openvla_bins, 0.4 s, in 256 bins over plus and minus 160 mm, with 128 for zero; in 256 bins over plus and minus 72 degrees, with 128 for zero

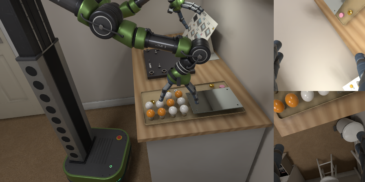R 178 34 878, 12 79 60, 98 1 -21, 126, tips 0 -75 146, 12 74 147, -12 74 147. L 302 -390 1117, 72 69 -1, -24 26 94, 126, tips 0 75 145, 12 -74 147, -12 -74 147. Base. Camera 1594, -12 -79 -61

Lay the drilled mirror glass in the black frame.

128 129 128 128 128 128 255 128 128 128 128 128 128 128 128 128 128 129 127 128 128 128 255 128 128 128 128 128 128 128 128 128 165 37 136
